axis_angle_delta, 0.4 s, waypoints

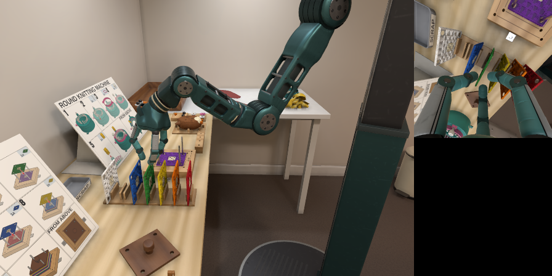R 433 369 143, 12 14 -98, -91 -38 -16, 22, tips 0 -20 153, 16 9 152, -16 9 153. Base. Camera -50 853 503, 47 -78 -41, -86 -51 -1

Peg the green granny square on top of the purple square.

position: 0.0 0.0 -0.6; rotation: -0.57 -0.34 0.75 6.6; gripper: 2.2; thumb: 0.0 0.0 0.0; index: 0.0 -0.1 0.0; middle: 0.0 0.0 0.0
base: 0.0 0.0 0.0
